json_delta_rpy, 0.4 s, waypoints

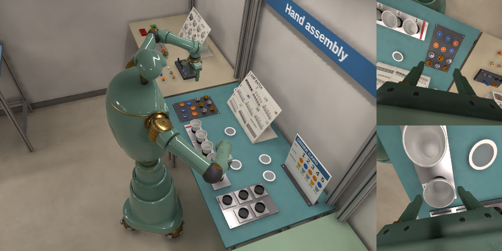R 359 -296 91, 0 0 -100, 100 0 0, 85. L 403 278 336, 1 0 -100, -12 99 0, 70. Base. Camera -170 -1174 1547, 24 64 -73, 94 -33 2

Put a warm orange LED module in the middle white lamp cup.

{"right": {"position": {"x": -15.0, "y": -33.7, "z": 49.2}, "rotation": {"roll": -0.3, "pitch": 0.3, "yaw": 9.8}}, "left": {"position": {"x": 3.7, "y": -7.7, "z": -94.1}, "rotation": {"roll": -0.1, "pitch": 0.1, "yaw": 9.5}, "grip": 0.43}}
